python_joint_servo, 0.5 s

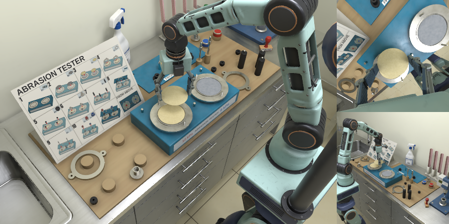R joints -22 18 -13 109 5 54 38, 461 90 164, -1 0 -100, -51 -86 0, 99. Torso joints 426. Base. Camera -91 670 1002, 46 -46 -76, -70 -72 1
arm.servo_j([-0.391, 0.309, -0.220, 1.903, 0.089, 0.945, 0.659])
arm.gripper.move(0.099)
torso.move(0.426)
base.move(0.000, 0.000, 0.000)

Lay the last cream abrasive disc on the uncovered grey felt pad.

arm.servo_j([-0.184, 0.238, -0.302, 1.996, 0.083, 0.930, 0.372])
arm.gripper.move(0.097)
